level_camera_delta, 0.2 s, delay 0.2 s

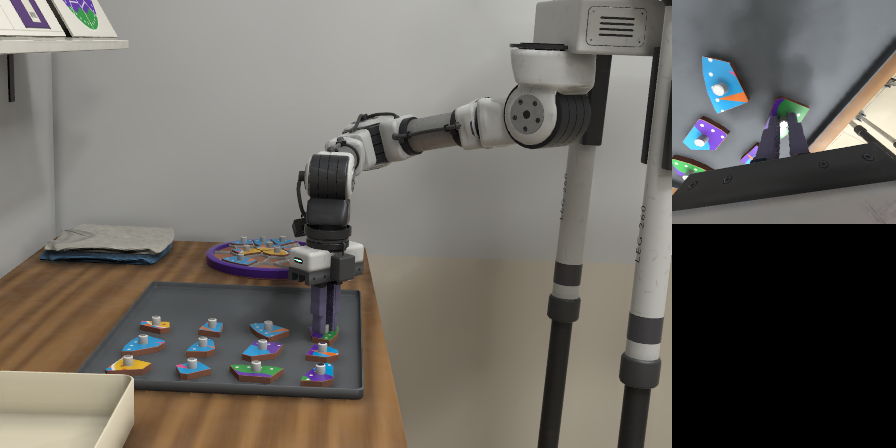R -1 418 1285, 0 100 0, 73 0 68, 13. Base. Camera 1184, 1 20 98, 100 -4 0

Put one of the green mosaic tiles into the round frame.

R500489501500500500488
